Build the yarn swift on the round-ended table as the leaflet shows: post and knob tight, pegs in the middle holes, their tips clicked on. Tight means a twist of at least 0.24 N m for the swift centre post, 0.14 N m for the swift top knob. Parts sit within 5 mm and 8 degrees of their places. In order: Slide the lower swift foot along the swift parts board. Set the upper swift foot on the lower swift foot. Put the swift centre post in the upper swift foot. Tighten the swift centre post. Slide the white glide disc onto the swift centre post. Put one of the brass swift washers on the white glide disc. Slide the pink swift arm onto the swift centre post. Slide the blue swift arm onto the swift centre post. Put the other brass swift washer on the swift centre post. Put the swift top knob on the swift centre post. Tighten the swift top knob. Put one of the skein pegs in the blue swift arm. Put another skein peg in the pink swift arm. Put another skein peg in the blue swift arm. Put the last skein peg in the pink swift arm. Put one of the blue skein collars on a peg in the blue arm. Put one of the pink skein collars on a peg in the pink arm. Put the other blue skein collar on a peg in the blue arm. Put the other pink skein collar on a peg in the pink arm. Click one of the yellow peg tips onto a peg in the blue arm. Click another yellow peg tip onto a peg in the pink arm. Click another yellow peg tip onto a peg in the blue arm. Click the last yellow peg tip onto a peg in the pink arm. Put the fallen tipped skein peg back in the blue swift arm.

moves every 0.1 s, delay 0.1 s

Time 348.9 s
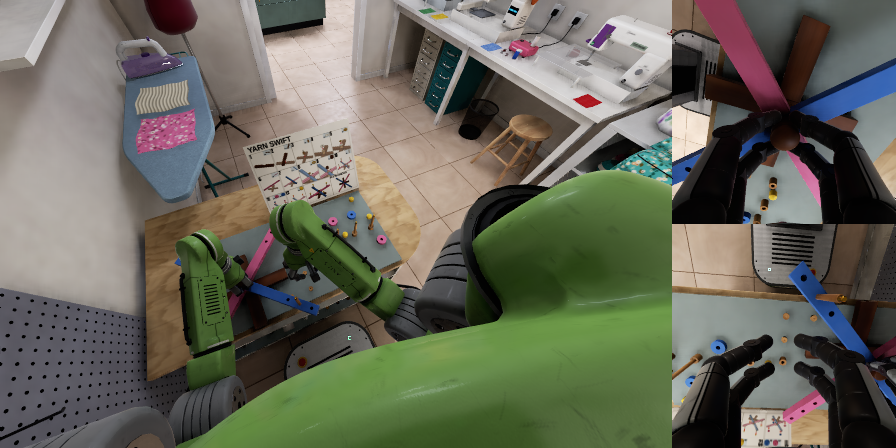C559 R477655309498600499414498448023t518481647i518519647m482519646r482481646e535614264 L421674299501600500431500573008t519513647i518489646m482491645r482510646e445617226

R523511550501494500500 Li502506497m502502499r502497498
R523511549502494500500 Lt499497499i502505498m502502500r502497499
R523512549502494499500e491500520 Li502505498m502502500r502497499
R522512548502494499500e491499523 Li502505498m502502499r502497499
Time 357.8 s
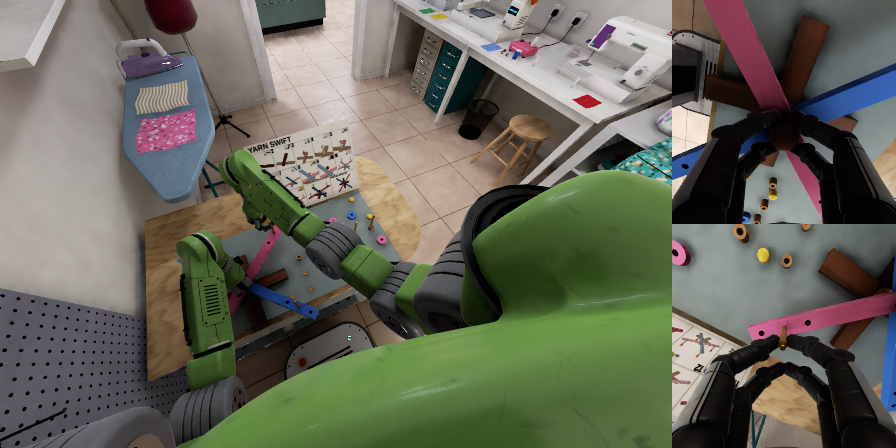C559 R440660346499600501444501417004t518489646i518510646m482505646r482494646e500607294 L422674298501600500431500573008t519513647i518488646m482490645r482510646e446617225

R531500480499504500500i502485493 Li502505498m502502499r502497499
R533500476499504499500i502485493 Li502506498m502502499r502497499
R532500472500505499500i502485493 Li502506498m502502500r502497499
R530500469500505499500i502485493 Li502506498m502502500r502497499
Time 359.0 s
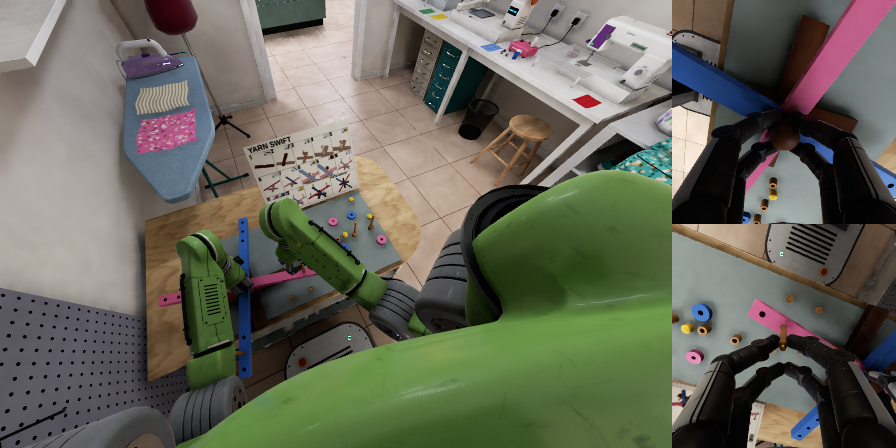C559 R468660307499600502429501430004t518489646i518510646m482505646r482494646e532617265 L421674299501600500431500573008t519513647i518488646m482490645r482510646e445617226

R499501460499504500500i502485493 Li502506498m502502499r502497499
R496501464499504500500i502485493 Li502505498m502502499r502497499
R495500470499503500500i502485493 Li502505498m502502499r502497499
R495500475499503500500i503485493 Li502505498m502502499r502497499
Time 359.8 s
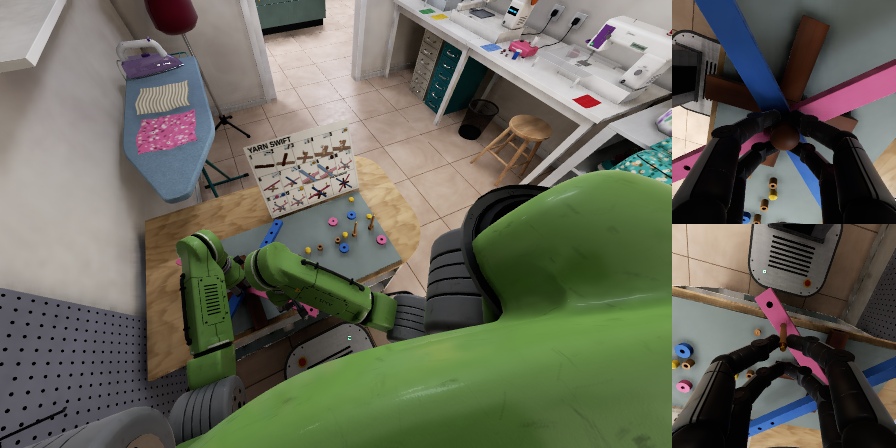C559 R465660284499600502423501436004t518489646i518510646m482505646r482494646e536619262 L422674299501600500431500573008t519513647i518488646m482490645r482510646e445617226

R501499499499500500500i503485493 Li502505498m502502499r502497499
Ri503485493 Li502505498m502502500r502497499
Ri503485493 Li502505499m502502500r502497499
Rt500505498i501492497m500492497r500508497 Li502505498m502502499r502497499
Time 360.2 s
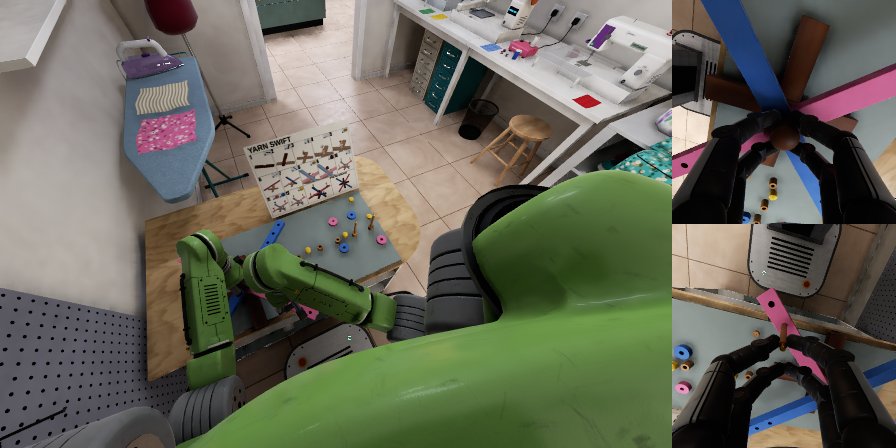C559 R465660284499600501423500436004t518489646i518510646m482505646r482494646e536619262 L421674299501600500431500573008t519513647i518488646m482490645r482510646e445617226

R500500499500501500500t500499500i500499500m500499500r500501500 Li502506498m502502499r502497499
Ri500501500m500501500r500499500 Li502506498m502502499r502497499
Rt500499500i500502500m500501500r500499500 Li502505498m502502499r501497499
Rt500499499i500502499m500502499r500498499 Li502505498m502501500r501497499
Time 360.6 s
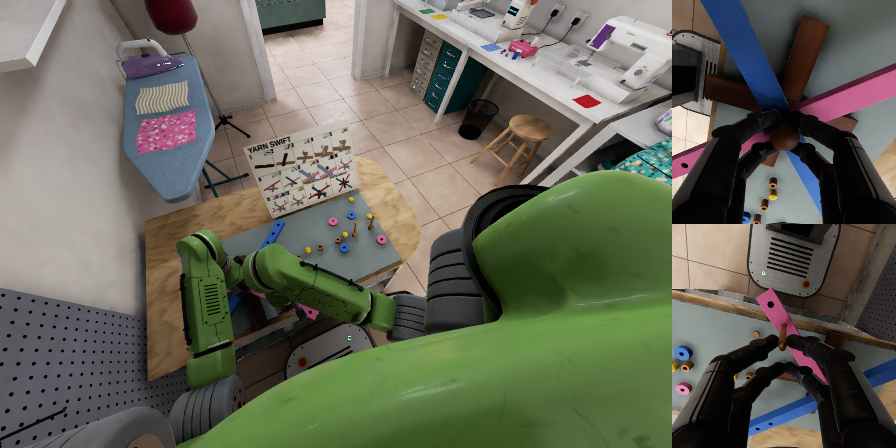C559 R465660284500600501423500437008t518487646i518511646m482507647r482493646e536619262 L422674299501600500431500573008t519513647i518488646m482490645r482510646e445617226

Rt500497499i500503499m500502499r500498499 Li502505498m502501500r501497499
Rt500492500i500508500m500512500r500489500 Li502505498m502502499r501497499
Rt500493501i500507501r500489501 Li502505498m502502499r501497499
Rt500497501 Li502505498m502502499r501498499
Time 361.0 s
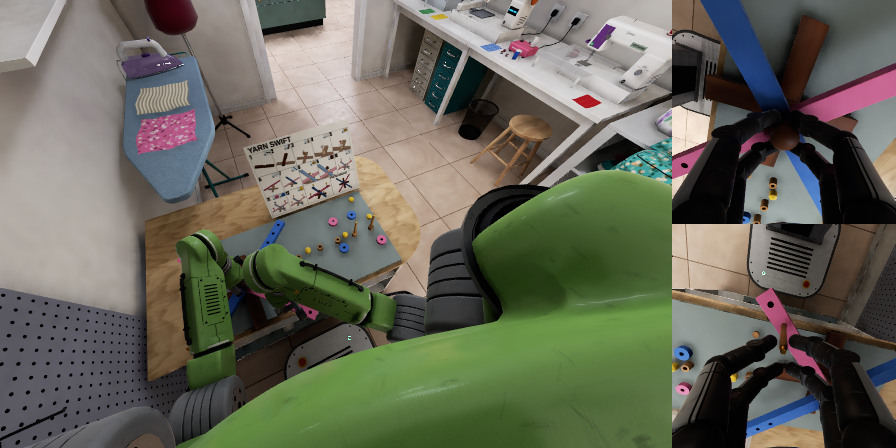C559 R465660284500600501423500436019t518482646i518516646m482513646r482487646e536619262 L421674299501600500431500573008t519513647i518488646m482490645r482510646e445617226

Li502505498m502501499r501497499
Rm500502500r500498500 Li502505498m502502499r501497499
Li502505498m502502499r502497499
Rt500499500 Li502505498m502502500r502497499
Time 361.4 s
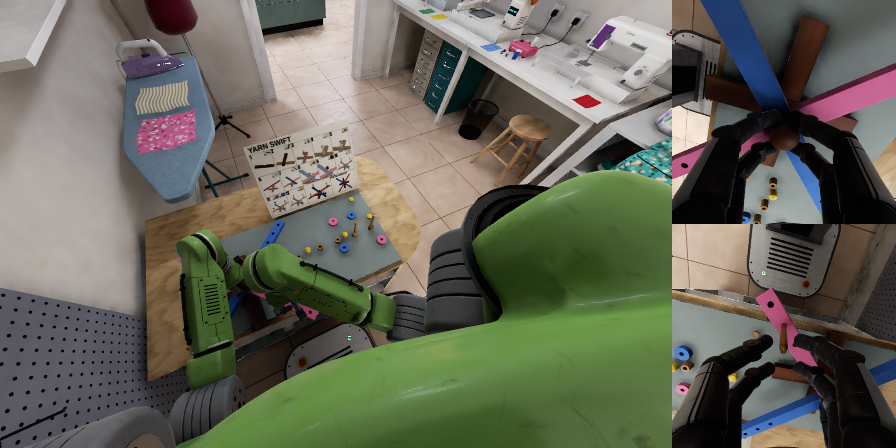C559 R465660284499600501423500436023t518481646i518519646m482520646r482481646e536619262 L421674299501600500431500573008t519513647i518488646m482490645r482510646e445617226

Li502505498m502502500r502497499
Rt500501500m500499500r500501500 Li502505498m502502499r502497499
R501490500t500503499i500496499m500496499r500504499 Li502505498m502502499r502497499
R501478500t500501500i500500501m500499500r500501500 Li502505498m502502499r502497499
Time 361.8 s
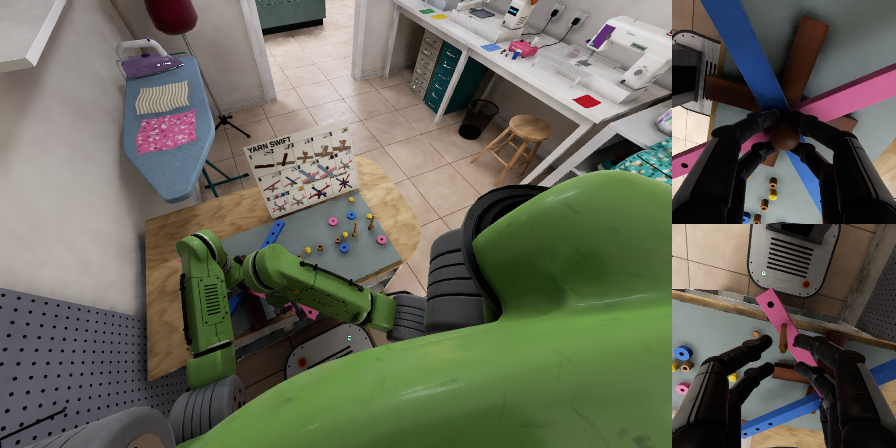C559 R465660284500600501423500436022t518481646i518519646m482519646r482481646e536619262 L422674299501600500431500573008t519513647i518488646m482490645r482510646e445617226

R508474511501498500500 Li502505498m502502499r502497499
R517479527500497500500i500501501 Li502505498m502502499r502497499
R525487540500496500500 Li502505498m502502499r502497499
R529495545500496499500 Li502505498m502502499r502497499
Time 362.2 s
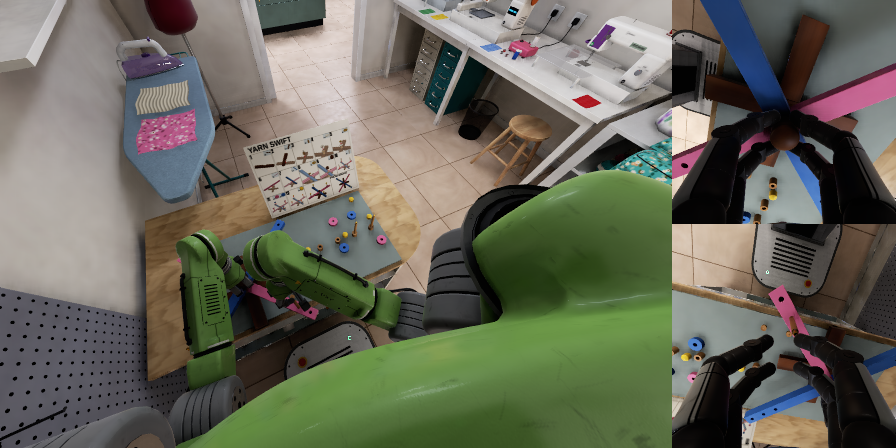C559 R470650291499600501425500434022t518481646i518519647m482518646r482482646e537612262 L422674299501600500431500573008t519513647i518488646m482490645r482510646e445617226

R531499547501496499500e500499499 Li502505498m502502499r502497499
R531500548501496499500e496502503 Li502505499m502502500r502497499
R531500549501495499500e493500506 Li502505499m502502500r502497499
R531500549501495499500e491498510 Li502506498m502502500r502497499
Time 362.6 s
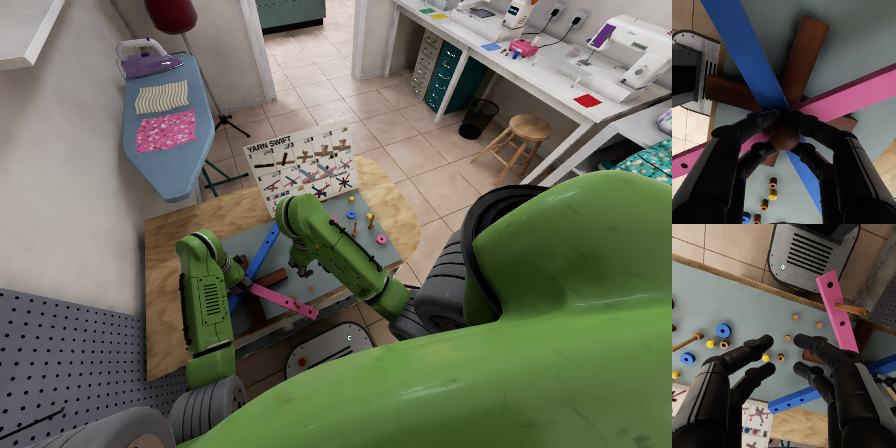C559 R482649311499600500429500430022t518481646i518519647m482519646r482482646e536611263 L421673299501600500431500573009t519513647i518488647m482490645r482510646e445616226

R531500548501496500500e490500515 Li502506498m502502499r502497499
R531500548501496500500e490500519 Li502505498m502502499r501497499
R531499548501496499500 Lt499498499i502504498m502501499r501498499
R531500549501495499500 Li501504498m502500500r501498499
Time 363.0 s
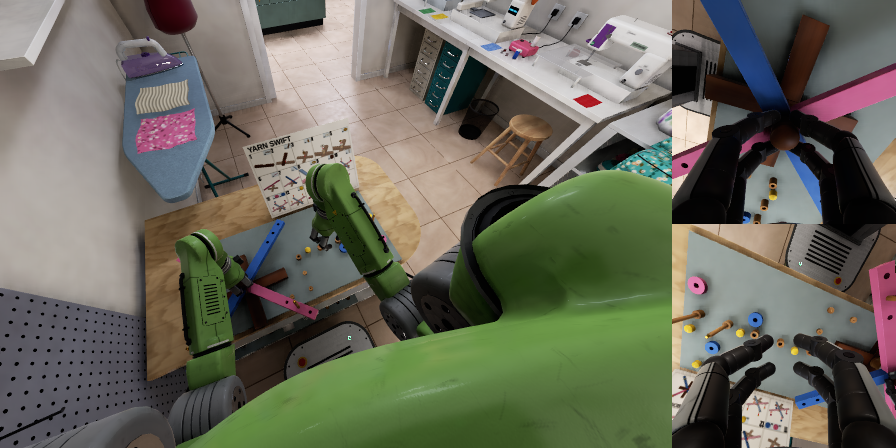C559 R495649331499600500434499425022t518481646i518519647m482519646r482482646e532610270 L421673299501600500431500573008t519513647i518488647m482490645r482510646e445617226

R530505548501495499500 Li501504498m501501500r501498499
R529511546501496499500 Lt499497499i502506498m502502499r501497499
R525522540501496499500 Lt499496499i502507498m502503499r501496499
R520532531502496500500e501511518 Li502507498m502504499r501496499
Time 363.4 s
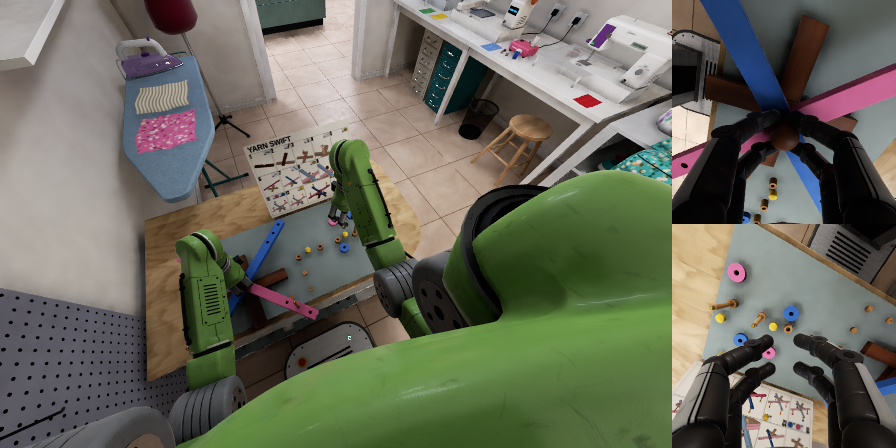C559 R507653351500600499438499421021t518481646i518519647m482519646r482482646e530611282 L421673299501600500431500573009t518513647i518488646m482490645r482510646e445617225

R513533519502497500500e501513508 Lt500496498i502507497m502504498r502495498e500500500
R506527508502498500500 Li502507497m502504498r502496498
R502517502 Lt500497499i502506498m502502499r502497499
R500508501501499500500 Lt499496499i502506498m502503499r502496499
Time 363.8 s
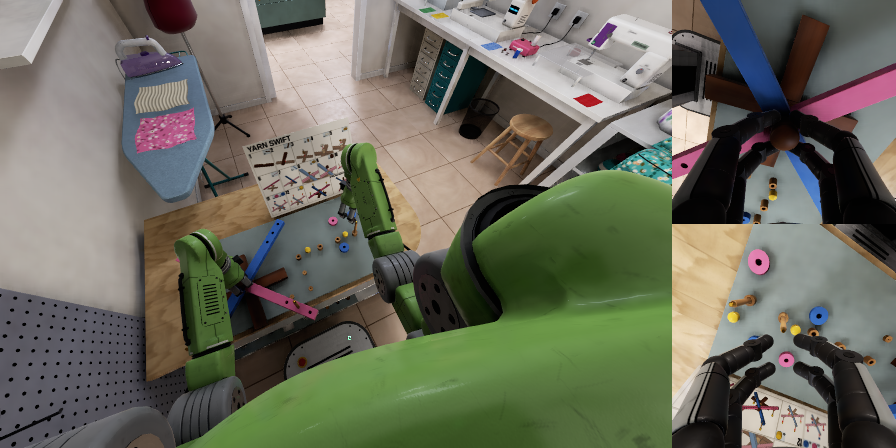C559 R511664358500600500442500419021t518481646i518519647m482519646r482482646e531614284 L421673298501600500431500573008t519513646i518489646m482491645r482510646e445616225

R500503500 Lt499495498i502509497m502505498r502494498
R500501499 Li502508497m502505499r502494498
Lt499496498i502507497m502504499r502496498
Li502506498m502503499r502496499
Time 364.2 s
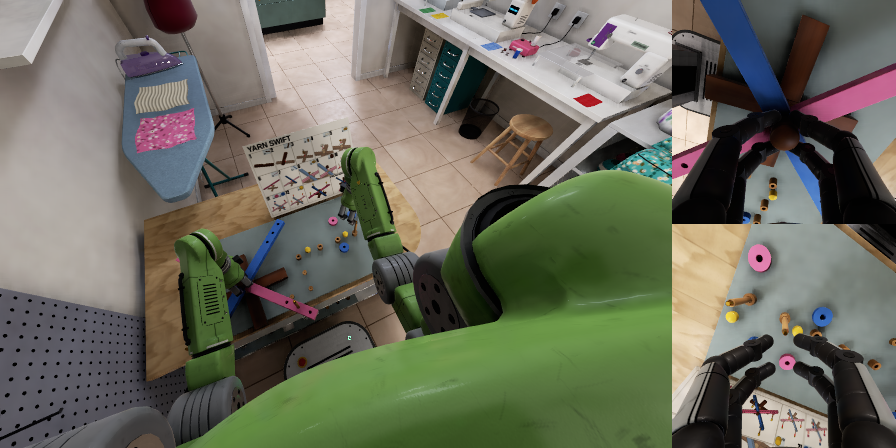C559 R511666358500600500442500418021t518481646i518519647m482519646r482482646e531615284 L422673298501600500431500573008t519512646i518489646m482491645r482509646e445616225

Lt499497499i502506498m502503499r502497499
R501507498 Lt499496499i502506498m502503499r502496499
R501517497 Li502506497m502503498r502496498
R501521497 Li502506498m502503499r502496499
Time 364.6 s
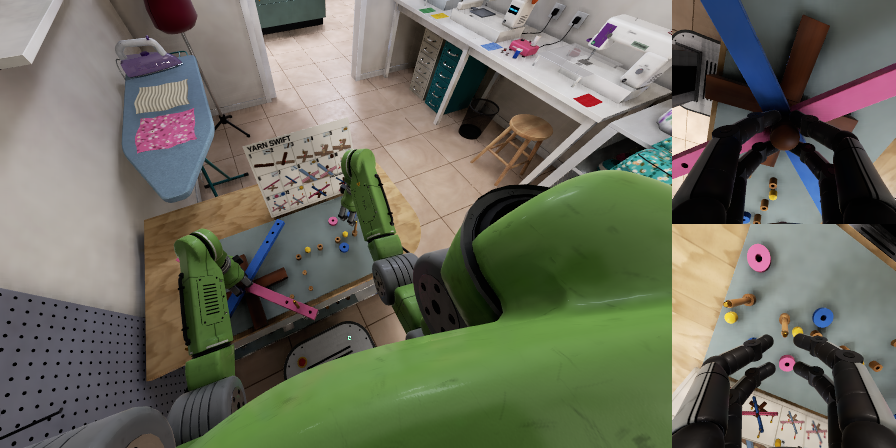C559 R512669358500600500442500418021t518481646i518519647m482519646r482482646e531617284 L422673299501600500431500573008t518513647i518489646m482490645r482510646e445616225

R500518499 Lt500497499i502505498m502502499r502497499
R500511499 Li502505499m502501500r501498499
R500505499 Li502504499m502501500r501498499
R501502499 Lt499498499i502504499m501501500r501498499
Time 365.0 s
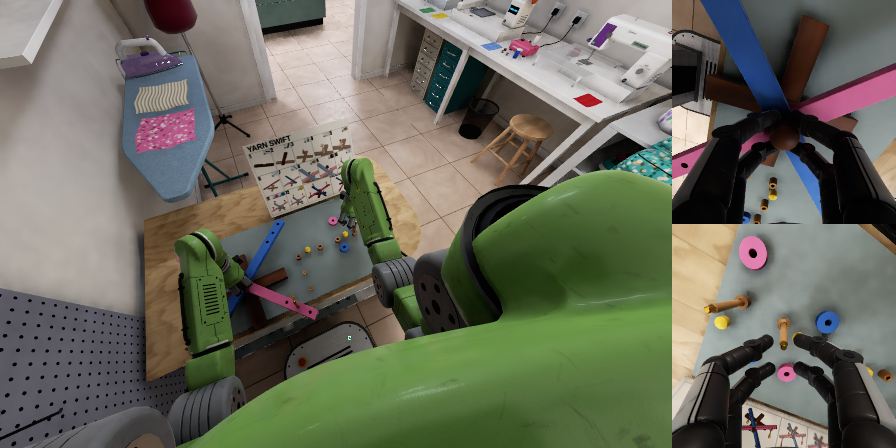C559 R512675357500600500442500418021t518481646i518519647m482519646r482482646e531619283 L421673298501600500431500573009t519513647i518488647m482490646r482510646e445616225

Li501504498m501501499r501498499
Li501504498m501500499r501499499
Li501504498m501501499r501498499
Rt500501500i500498499m500499500r500501500 Lt500496499i502507498m501504499r501496499
Rt500505500i500494499m500496500r500504500 Lt500494498i502511496m502507498r501493498
Lt499494497i502510496m502507497r502492497
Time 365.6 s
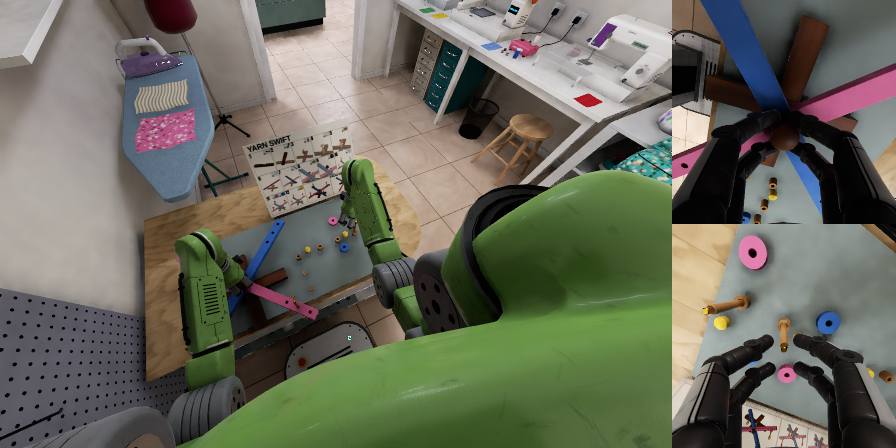C559 R512675357500600500442500418018t518483646i518517646m482517646r482483646e531619283 L422673298501600500431500573008t519512647i518489646m482490645r482510646e445616225

Rt500505500i500495500m500496500r500504500 Lt499495498i502508497m502505498r502494498
Rt500505500i500496500m500496500r500504500 Lt499496498i502506497m502503498r502496498
Rt500504500i500496500m500496500r500504500 Li502506497m502503499r502496498
Rt500505500i500495500m500495500r500505500 Li502507497m502503499r502496498
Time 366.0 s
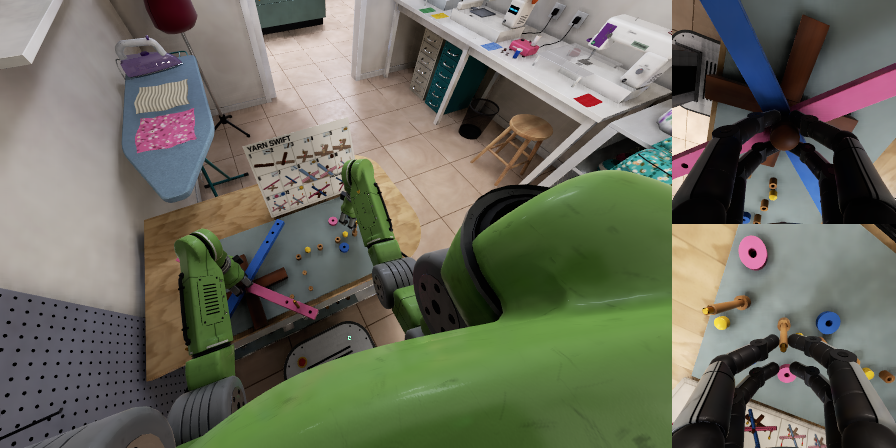C559 R512675357500600500442500418007t518489647i518512647m482513646r482488646e531619283 L422673298501600500431500573008t519512646i518489646m482490645r482510646e445616225

Rt500499500i500501500m500495500r500505500 Lt499495498i502508497m502505498r502494498
Ri500500499m500495500r500505500 Lt499494498i502510496m502508497r502492497
Ri500500499m500495500r500505500 Li502511496m502508497r502492497
R500499499500501500500t500503499i500497499m500499499r500501499 Li502510496m502507497r502492497
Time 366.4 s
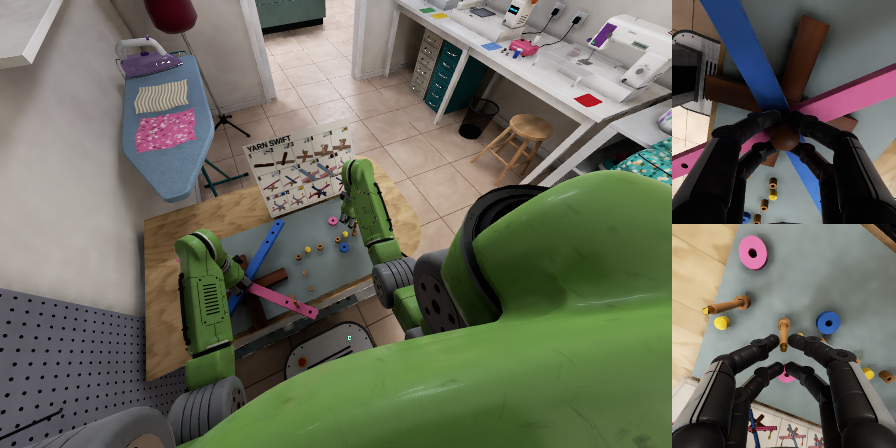C559 R512675357500600500442500418009t518488647i518512646m482507647r482493647e531619283 L422673298501600500431500573007t518512646i518489646m482491645r482509646e445616225

Rt500507497i500491496m500493496r500507496 Li502509497m502506498r502493498
Rt500511496i500485494m500487493r500513493 Lt499495498i502509497m502505498r502494498
Rt500512495i500483493m500485493r500515493 Li502508497m502505498r502494498
Rm500486493r500514493 Lt499496498i502507497m502504498r502495498
Li502506498m502503499r502496499
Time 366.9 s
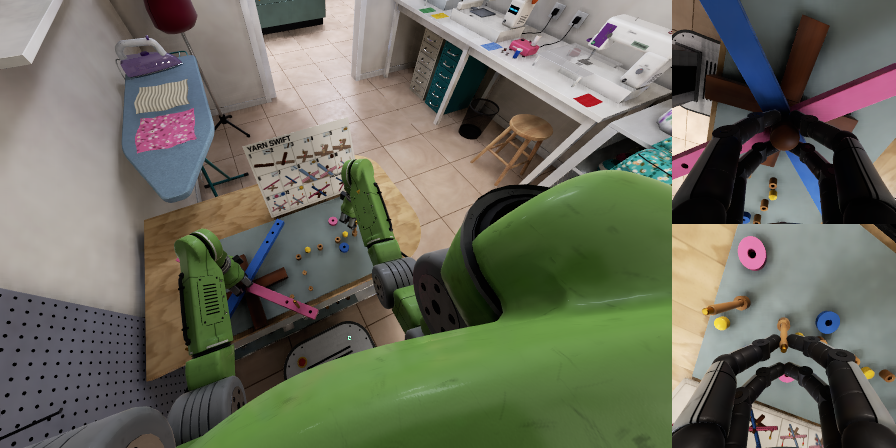C559 R512675357500600500442500419004t518490646i518510646m482506645r482495645e531619283 L422673299501600500431500573007t518512646i518489646m482491645r482509646e445616225

R500490500 Li502506498m502503499r502496499
R499477499 Li502507497m502504498r502495498
R495464499 Li502508497m502505499r502495498
R488456497500499500500 Li502508497m502505499r502495498
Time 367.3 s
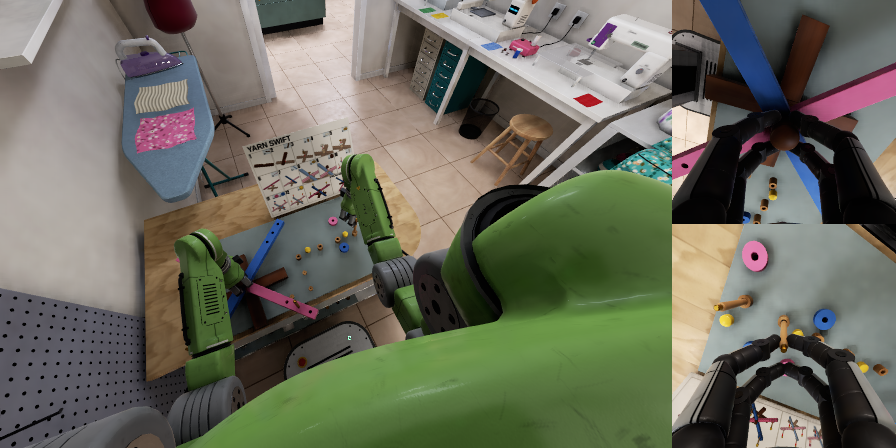C559 R511667357500600501442500419004t518490646i518510646m482506645r482495645e531616283 L421673298501600500431500573008t518513646i518489646m482490645r482509646e445616225

R474458496 Li502508497m502505498r502495498
R460467494 Li502508497m502504498r502495498
R450480493499498500500 Li502506497m502503498r502496498
R446491493 Lt500497499i502505498m502501499r502497499
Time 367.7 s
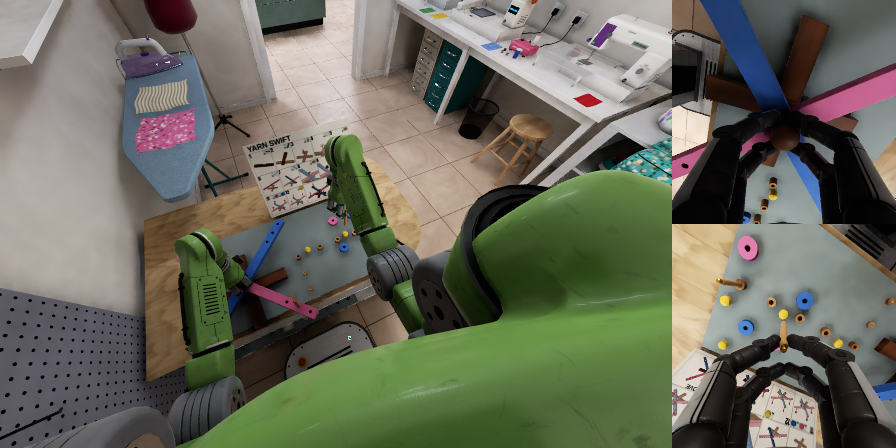C559 R496653356500600501443500418004t518490646i518510646m482506645r482495645e526609287 L421673299501600500431500573008t518513646i518489646m482491645r482510646e445616226

R444497493500499500500 Li502506498m502502499r502496499
R444499492500499500500 Lt499496498i502507497m502504498r502495498
R444500492 Li502507497m502504498r502495498
R444500492500499501500 Lt499496499i502507497m502504499r502495498
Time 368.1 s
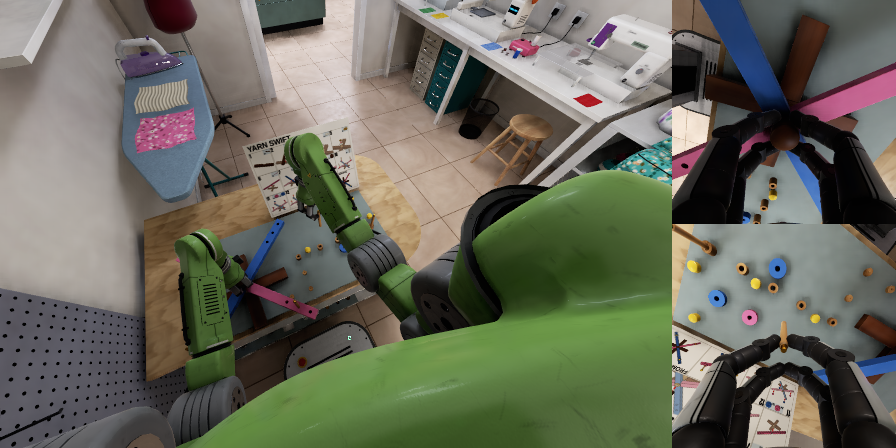C559 R472652353501600500444501417004t518490646i518510646m482506645r482495645e515608292 L422673298501600500431500573008t518513646i518489646m482490645r482509646e445616225

R444500492e471492510 Lt499495499i502509497m502505499r502494498
R445499492500499501500e469492510 Li502510496m502506498r502494497e500498501
R446499493 Li502508497m502505498r502495498
R449500493501499501500 Lt500497499i502506498m502503499r502496499
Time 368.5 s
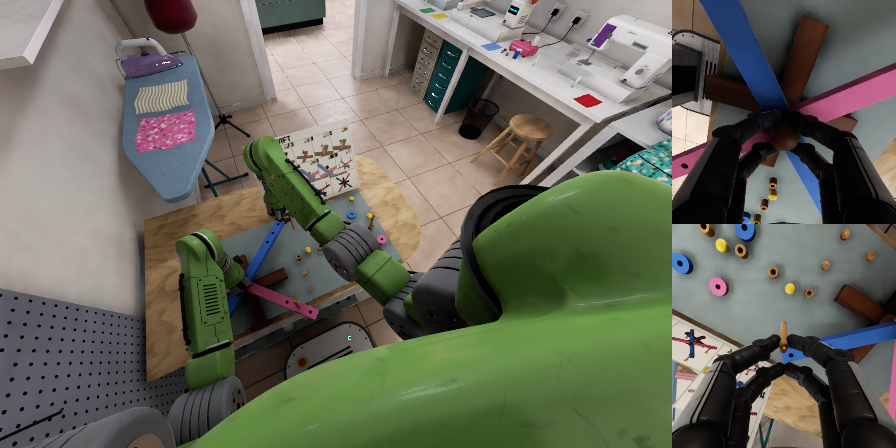C559 R449652349502600499445500416004t518490646i518510646m482506645r482495645e502605297 L422673298501600500431500573007t518512647i518489646m482491645r482509646e446615225

R458499494501499502500 Li502505498m502502499r502497499
R471500495 Li502505498m502502499r502497499
R484499498 Li502505498m502502499r502497499
R493500499500499501500 Lt499498499i502505498m502502499r502498499
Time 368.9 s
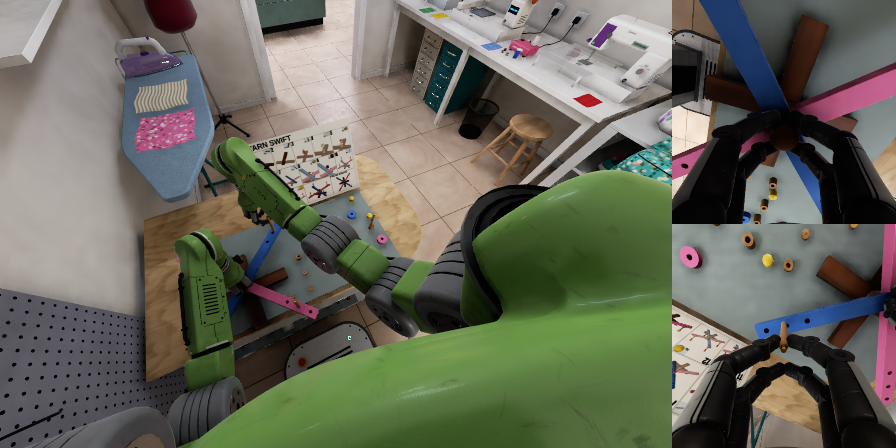C559 R436652348501600500446500416004t518490646i518510646m482506645r482495645e493602298 L422673298501600500431500573008t519512647i518488646m482490645r482510646e446615225

R498500499 Li502504499m501501500r501498499
Li501504499m501501500r501498499
Li502505498m501502499r501497499
Li502506498m501503499r501497499
Li502506498m502503499r502497499
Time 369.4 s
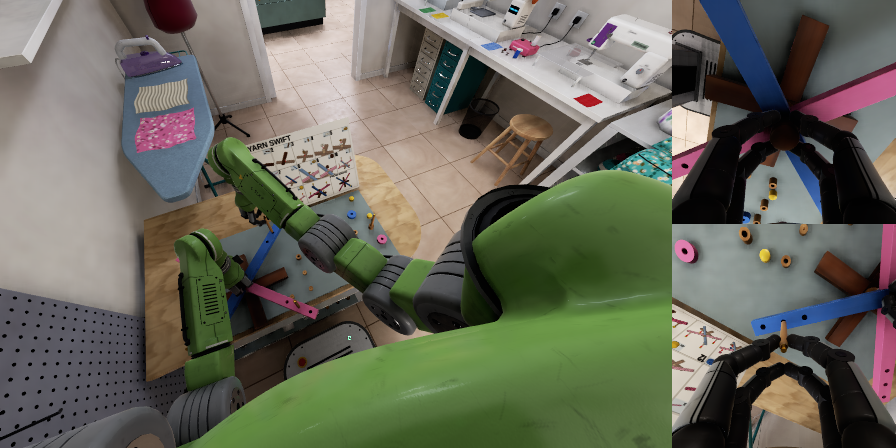C559 R435652348500600500447500415004t518490646i518510646m482506645r482495645e493602299 L422673298501600500431500573008t518513647i518489646m482490645r482510646e446615225

R501501500501500501500 Lt500497499i502505498m502502499r502497499
R502503499502500502500 Li502505498m502502499r502497499
R502504499 Li502505498m502502499r502497499
Li502505498m502502499r502497499
Li502505498m502502499r502497499
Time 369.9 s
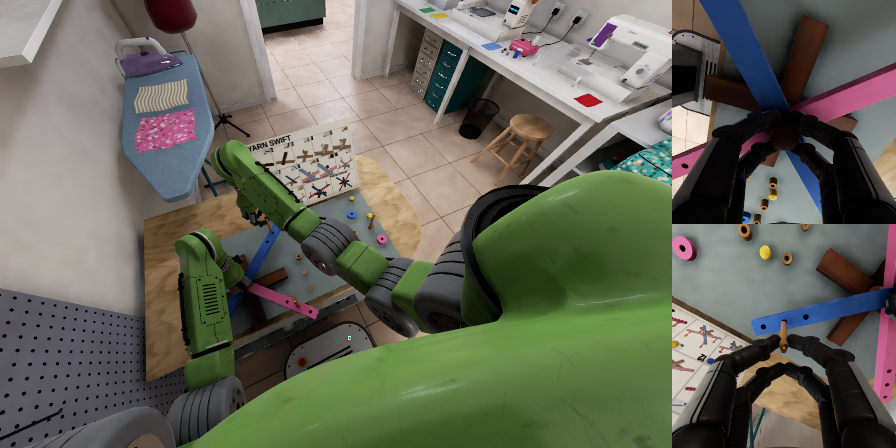C559 R435654348499600501447501415004t518490646i518510646m482506645r482495645e494604298 L422673298501600500431500573008t519513647i518489646m482490645r482510646e446615225

Li502505498m502502499r502497499
R501499499 Li502505498m502502499r502497499
R502500499 Li502505498m502502499r502497499
R502501499 Li502505498m502502499r502497499
R501502499 Li502505498m502502500r502497499
R501503499 Li502505498m502502500r502497499
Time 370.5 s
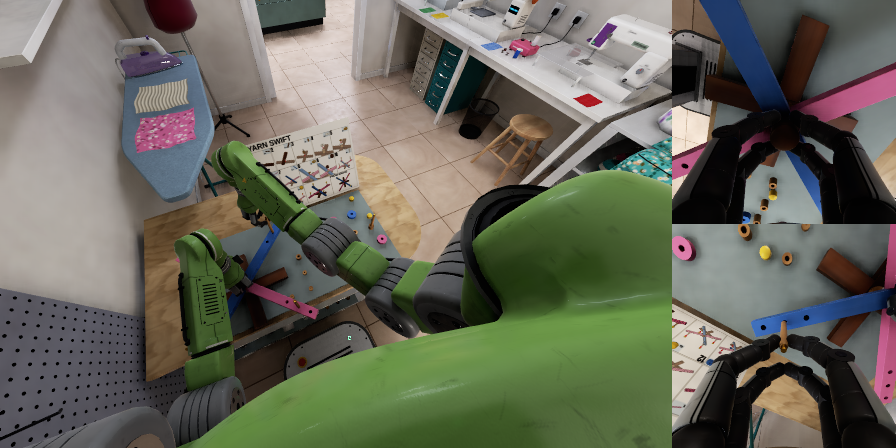C559 R435654348499600501447501415004t518490646i518510646m482506645r482495645e494605298 L422673298501600500431500573008t519512647i518489646m482490645r482510646e446615225

R501504499 Li502505498m502503499r502497499
R501505499 Li502505498m502503499r502497499
R501505499 Li502505498m502502499r502497499
R500505499 Li502505498m502502499r502497499
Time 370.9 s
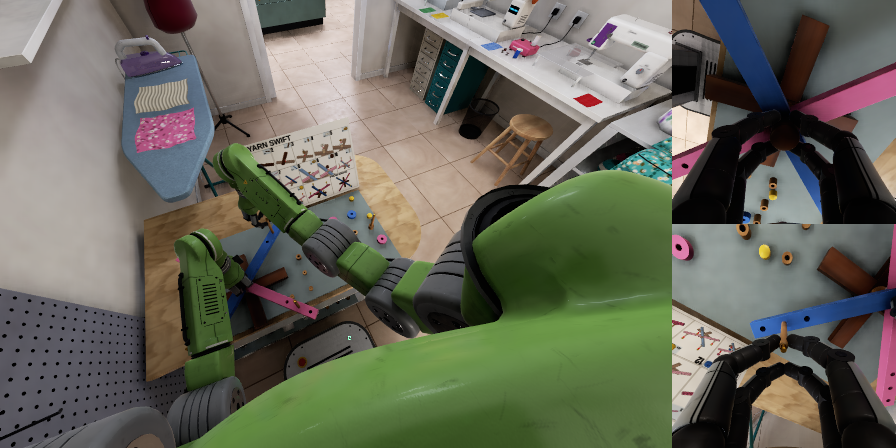C559 R435656348499600501447501415004t518490646i518510646m482506645r482495645e495606297 L422673298501600500431500573008t519512647i518489646m482490645r482510646e446615225

R500505499 Li502505498m502502499r502497499
R501504499 Li502505498m502502499r502497499
R501503499 Li502505498m502502499r502497499
Li502505498m502502499r502497499
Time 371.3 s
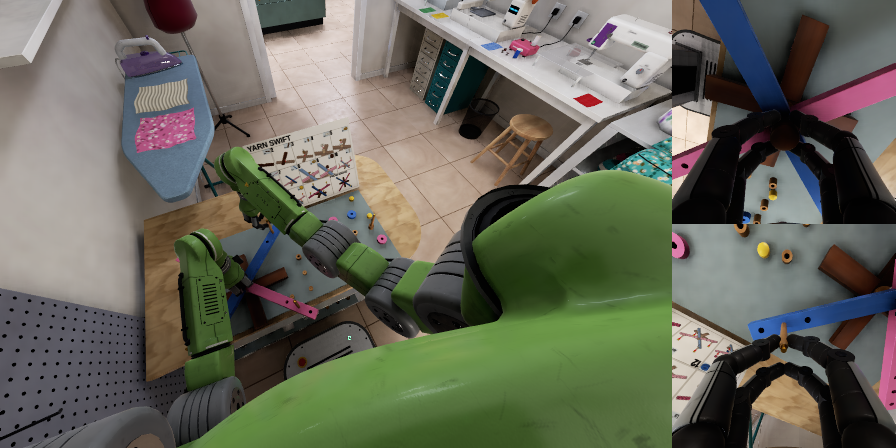C559 R435658347499600501447501415004t518490646i518510646m482506645r482495645e495607297 L422673298501600500431500573008t519512647i518488646m482490645r482510646e446615225

Li502505498m502502499r502497499
Li502505498m502502499r502497499
R501499499 Li502505498m502502499r502497499
R504499498500501500500 Li502505498m502502499r502497499
R509499496 Li502505498m502502499r502497499
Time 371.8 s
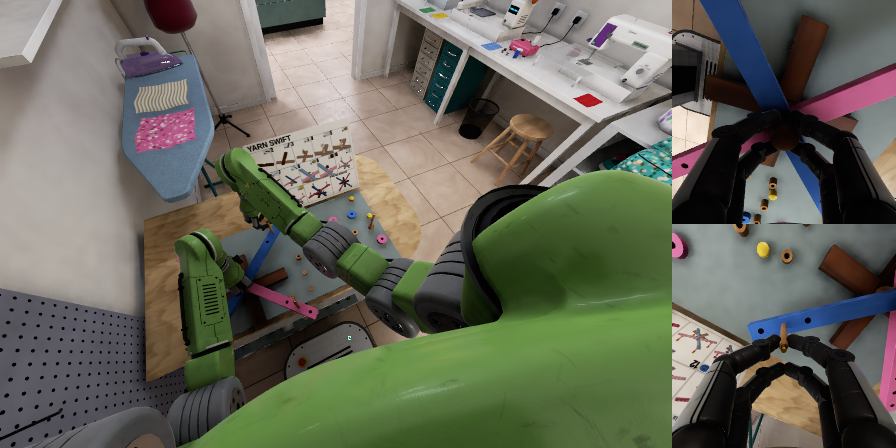C559 R436659347499600502446501416004t518490646i518510646m482506645r482495645e495607297 L422673298501600500431500573008t519512647i518488646m482490645r482510646e446615225

R515500493500502500500 Li502505498m502502500r502497499
R519499491500502500500 Li502505498m502503500r502497499
R524499487500503500500 Li502505498m502503499r502497499
R527499484500504500500 Li502505498m502503499r502497499
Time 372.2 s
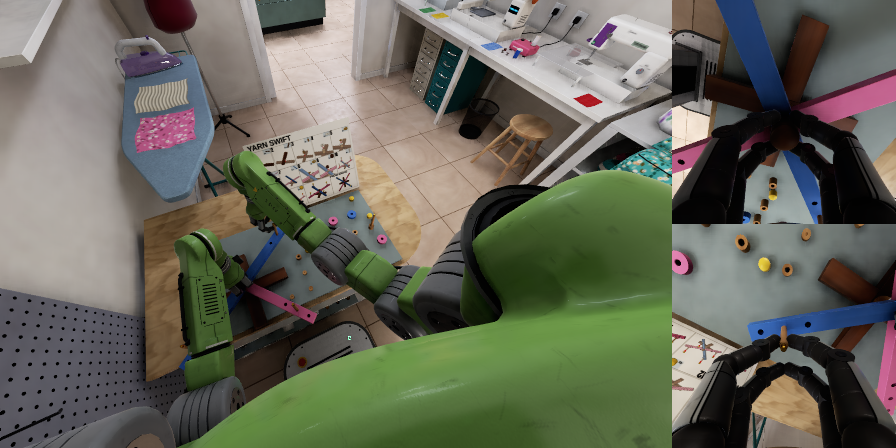C559 R443658344498600502444500417004t518490646i518510646m482506645r482495645e501611293 L422673298501600500431500573008t519512647i518488646m482490646r482510646e446615225

R530500479499504500500 Li502505498m502502499r502497499
R531500475499504499500 Li502505498m502502499r502497499
R530500471500505499500 Li502505498m502502499r502497499
R528500468500505499500 Li502505498m502502499r502497499
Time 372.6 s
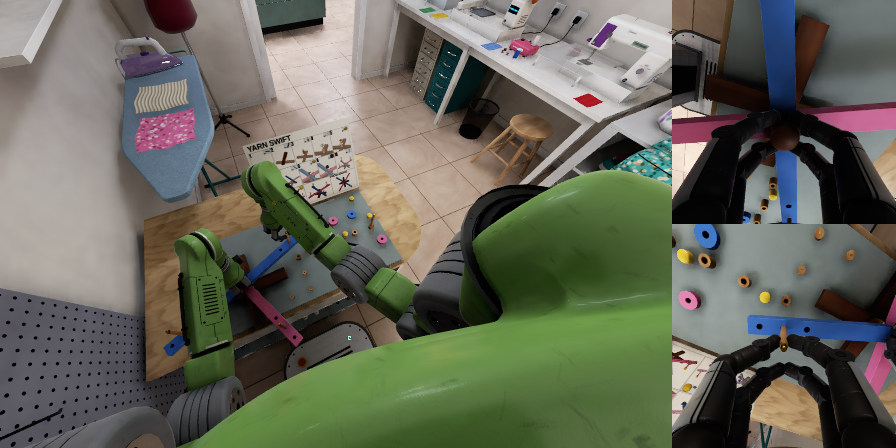C559 R455658334498600502439500421004t518490646i518510646m482506645r482495645e513615283 L422673298501600500431501573008t519512647i518488646m482490645r482510646e445615225

R525500465499505499500e526504474 Li502505498m502502499r502497499
R522501464499505499500e525502475 Li502505498m502502499r502497499
R518501462499505499500 Li502505498m502502499r502497499e500502501
R515501460499505499500 Li502505498m502502499r502497499
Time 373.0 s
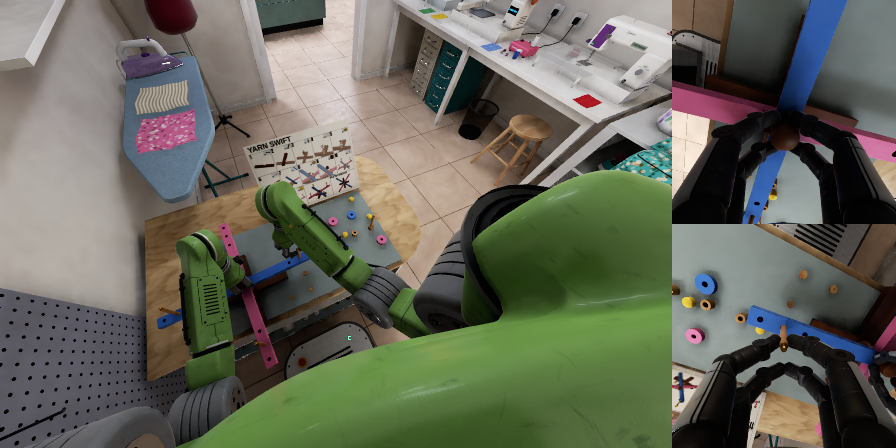C559 R465659320498600502433500426004t518490646i518510646m482506645r482495645e524619272 L422674299501600500431501573008t519512647i518488646m482490645r482510646e445616225

R512500459499505499500 Li502505498m502502499r502497498
R508500459499505500500i500483492 Li502505498m502502499r502497498
R504500459499505500500 Li502505498m502502499r502497499
R501500458499504499500 Li502505498m502502499r502497499
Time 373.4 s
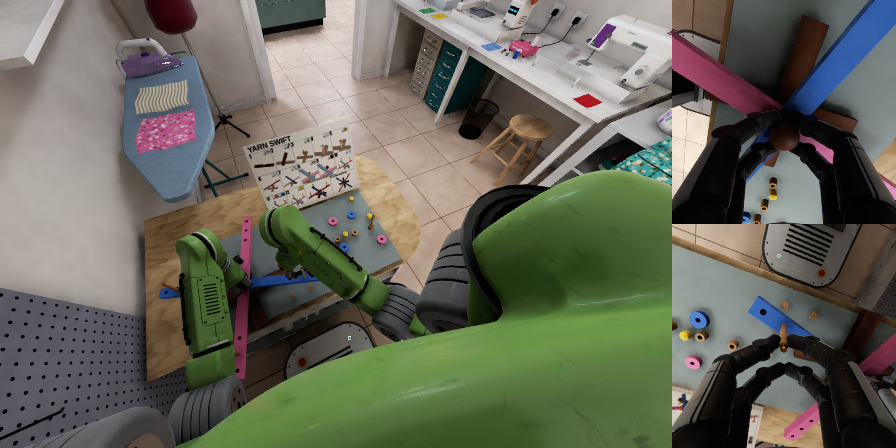C559 R468659303498600502428500431004t518490646i518510646m482506645r482495645e532620264 L421673299501600500431500573008t519512647i518488646m482490645r482510646e445616226

R498501461499504499500 Li502506498m502503499r502496499
R496501465499504500500e509496495 Li502506498m502503499r502496499e500501500
R495500472499503500500e506495497 Li502506498m502503499r502496499
R495499477499503500500e502498499 Li502506498m502502499r502497499
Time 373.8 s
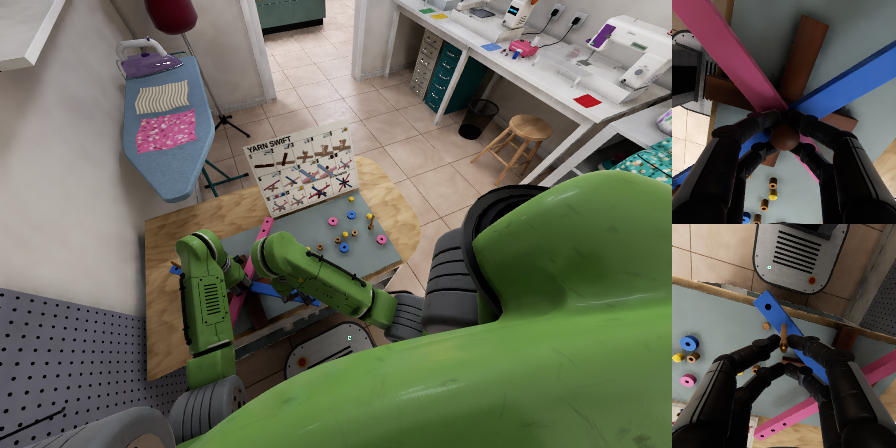C559 R467660289499600502424501435004t518490646i518510646m482506645r482495645e536620262 L422674299501600500431500573008t519513647i518489646m482490645r482510646e445617226

R495500483e500502500 Li502505499m502502500r502497499
R496500488500501500500 Li502505499m502502500r502497499
R498499494 Li502505498m502502500r502497499
R500499497 Li502505498m502502499r502497499
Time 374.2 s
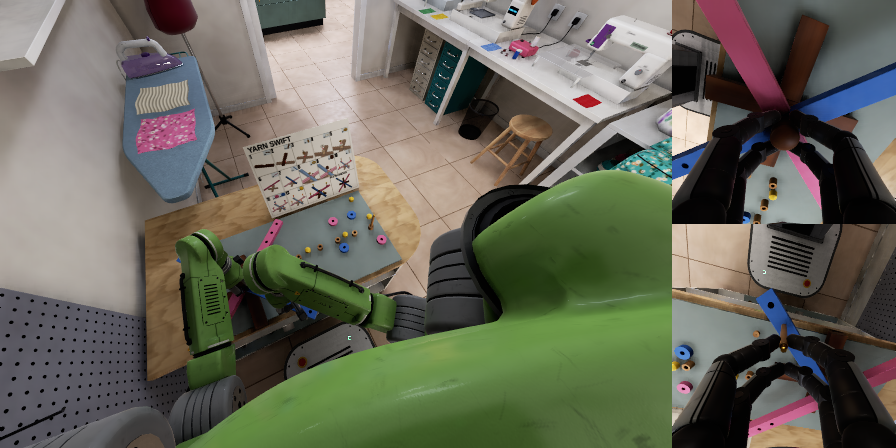C559 R465660283499600502423501436004t518490646i518510646m482506645r482495645e536620262 L422674299501600500431500573008t519513647i518489647m482490646r482510646e445617226

Li502505498m502502499r502497499
Li502504498m502501499r502497499
Rt500509496i500485493m500488494r500512494 Lt499498499i502504498m502501499r501498499
Rt500504498i500493497m500494497r500506497 Li502504498m502501499r501498499
R500500500500501500500t500499500i500501500m500501500r500499500 Li502505498m502502499r502497498
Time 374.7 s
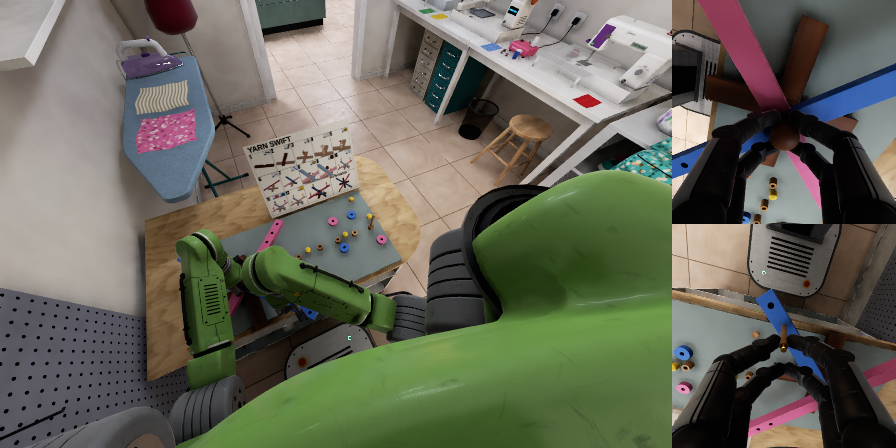C559 R465659283499600502423501436004t518490646i518510646m482506645r482494645e536620262 L421674299501600500431500573008t519513647i518488646m482490645r482510646e445617226

Lt499497499i502506498m502503500r502496499
R501500499500500500500t500499500i500502500m500501500r500499500 Lt499496498i502508497m502504499r502495498
R501499499t500498500i500502500m500502500r500498500 Lt499495498i502508497m502504498r502495498
Rt500496500i500504500m500504500r500496500 Lt500496498i502507497m502504498r502495498
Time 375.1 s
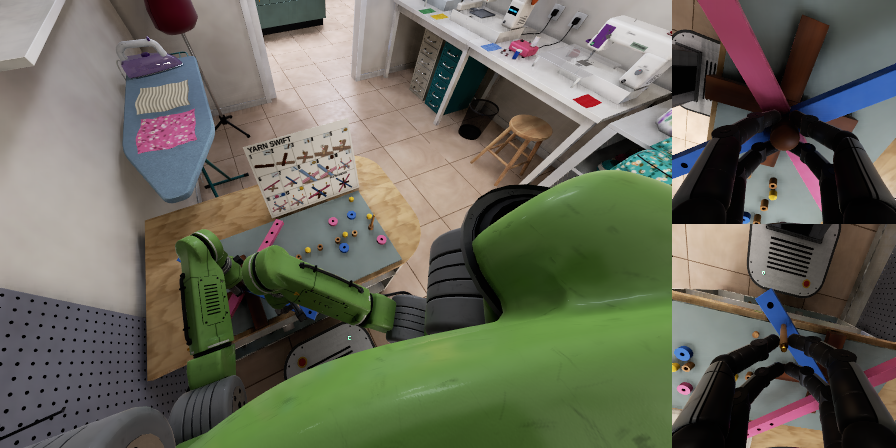C559 R465660283499600502423501437009t518488646i518513646m482508646r482492646e536620262 L422674299501600500431500573008t518513646i518489646m482490645r482510646e445617226

Rt500492500i500507500m500511500r500489500 Li502507498m502504499r502495499
Rt500494500m500510501r500490501 Li502508497m502504498r502495498
Rm500508501r500492501 Lt499495498i502508497m502505498r502494498
Li502508497m502505498r502494498
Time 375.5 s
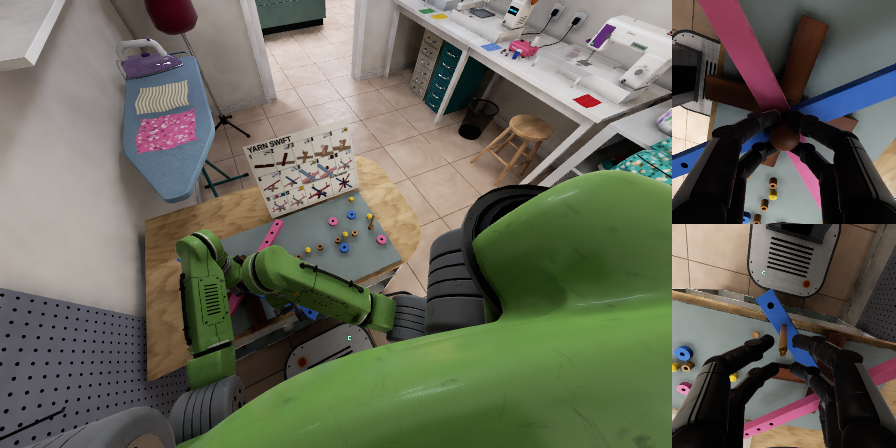C559 R465659283499600502423501437022t518481647i518519646m482517646r482483646e536620262 L422674299501600500431500573008t519512646i518489646m482491645r482510646e445617226

R500498499i500499500m500501500r500499500 Li502508497m502504499r502494498
R501487500t500501500i500499500 Li502508497m502504499r502494498
R503476502 Li502507497m502504498r502495498
R512477515 Lt499496499i502507497m502504498r502495498
